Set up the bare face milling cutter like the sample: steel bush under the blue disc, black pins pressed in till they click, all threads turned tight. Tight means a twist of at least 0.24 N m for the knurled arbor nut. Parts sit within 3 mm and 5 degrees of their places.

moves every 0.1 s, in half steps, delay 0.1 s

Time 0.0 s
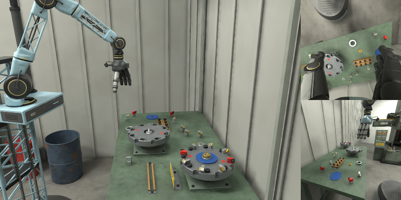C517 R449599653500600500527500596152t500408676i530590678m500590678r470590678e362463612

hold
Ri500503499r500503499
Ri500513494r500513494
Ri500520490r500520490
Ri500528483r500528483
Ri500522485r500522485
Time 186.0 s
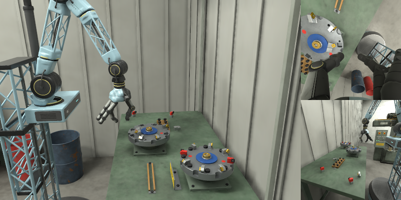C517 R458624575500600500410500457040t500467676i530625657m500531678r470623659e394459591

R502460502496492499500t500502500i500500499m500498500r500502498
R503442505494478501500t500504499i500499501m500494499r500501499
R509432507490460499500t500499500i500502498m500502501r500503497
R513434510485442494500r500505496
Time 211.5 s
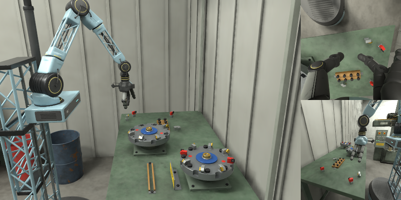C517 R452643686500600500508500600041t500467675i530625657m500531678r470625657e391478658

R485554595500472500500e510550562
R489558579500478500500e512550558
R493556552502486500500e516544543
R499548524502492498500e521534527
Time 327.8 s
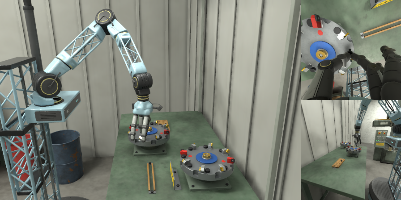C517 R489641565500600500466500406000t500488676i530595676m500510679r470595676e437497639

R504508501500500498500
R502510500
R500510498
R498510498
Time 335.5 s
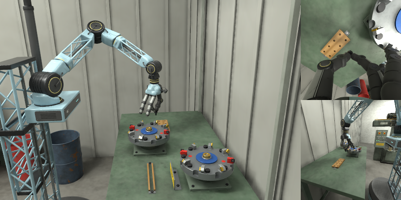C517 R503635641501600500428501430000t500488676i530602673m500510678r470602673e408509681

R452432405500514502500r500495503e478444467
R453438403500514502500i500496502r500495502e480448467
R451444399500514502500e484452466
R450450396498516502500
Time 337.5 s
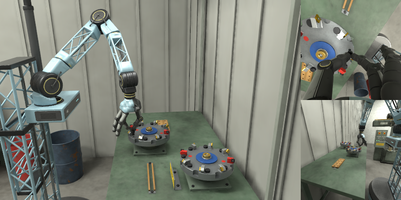C517 R470641576500600500409500458000t500488676i530595676m500510678r470595676e426496654

R502500498
R502502498
R504506499
R504510499
R502510500
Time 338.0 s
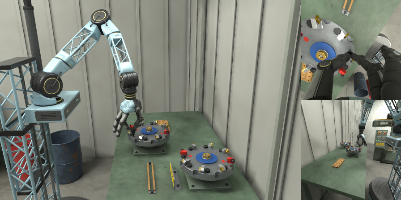C517 R471641576500600500409500458000t500488676i530595676m500510678r470595676e427497654

R500510500
R500510500
R500512500
R500512500
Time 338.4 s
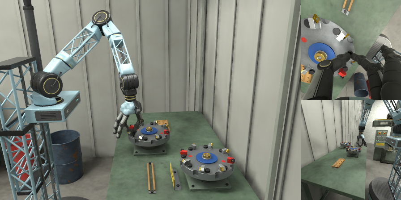C517 R471644576500600500409500458000t500488676i530595676m500510678r470595676e429498653

R500512500
R500514500
R502514498e509514505
R502514500e509514505
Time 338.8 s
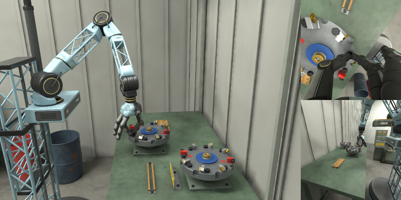C517 R471646576500600500409500458000t500488676i530595676m500510678r470595676e430500653

R502516500
R502520500
R502518500
R502516500
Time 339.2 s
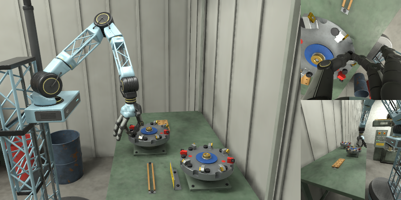C517 R471647576500600500409500458000t500488675i530595676m500510678r470595676e431501653

R502512500
R502508500
R502504500
hold
hold
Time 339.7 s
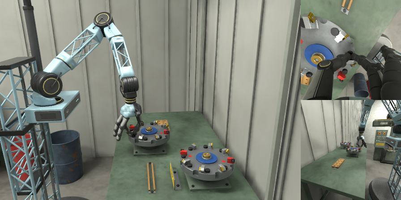C517 R471647576500600500409500458000t500488675i530595676m500510678r470595676e431501653

R502502500t500515493i500501499m500475488r500501500
R502500500t500509496i500511494m500485493r500511494
Rt500500499i500521487m500498498r500520489
Rt500496500i500522486m500504500r500518489
Rt500495500i500516489m500505500r500516489
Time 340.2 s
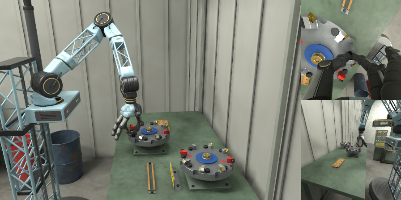C517 R471647576500600500409500458000t500487675i530613666m500511677r470612667e431501653

R500498498t500495501i500511492m500505501r500513490
Ri500507494m500502501
R498488500t500499500
R500476500t500498500m500502500
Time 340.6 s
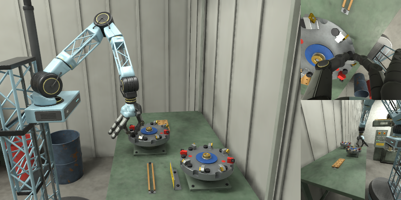C517 R471647576500600500409500458009t500483676i530623658m500515678r470624657e431500653

R506456497500498500500t500494500m500505499
R513438492500492502500t500491500i500503497m500509499e472474500
R526420487500484500500t500489500i500503497m500511500e470470496
R539408481500478500500t500488500i500503497m500512500e471466488
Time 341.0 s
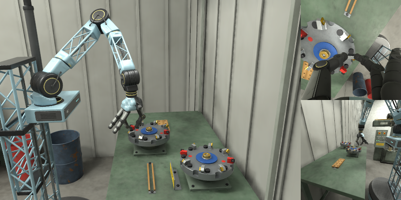C517 R473636575500600500411500454020t500477676i530619662m500521678r470625657e426496653

R550402476500474500500t500488500i500503497m500512500e479466477
R554404473500470502500t500488500i500506494m500512500e486470472
R556408471500468502500t500491500e492474467
R556416471500468500500i500507494e499480466
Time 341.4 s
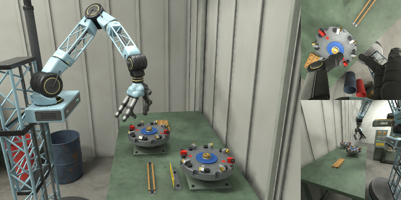C517 R484615570500600500422500437048t500464676i530618663m500535678r470625657e421488649

R550434474500472500500
R541454479500476500500i500503497
R530480488500484500500i500503497
R519498493500490498500i500503497
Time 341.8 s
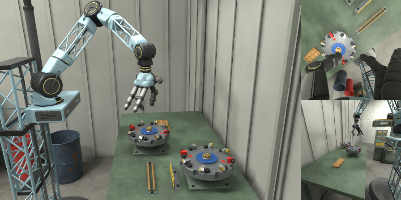C517 R494602565500600500436499423055t500460676i530621660m500538678r470625657e421485643

R509510495
R502512498
Ri500505496
R500502500
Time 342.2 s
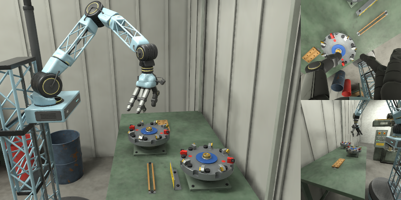C517 R496604564500600500439500421055t500460676i530622659m500538678r470625657e423485641

R500500500i500502498
hold
hold
hold
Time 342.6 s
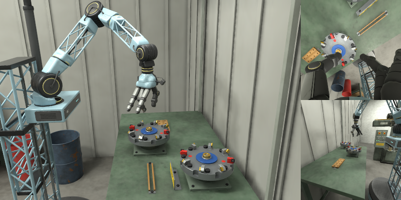C517 R496604564500600500439500421055t500460676i530625657m500538678r470625657e423486641

hold
hold
hold
hold
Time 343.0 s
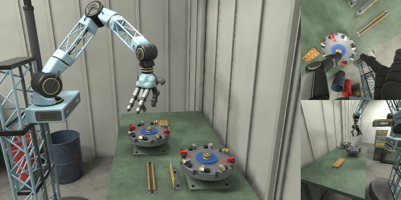C517 R496604564500600500439500421055t500460676i530625657m500538678r470625657e423486641

done
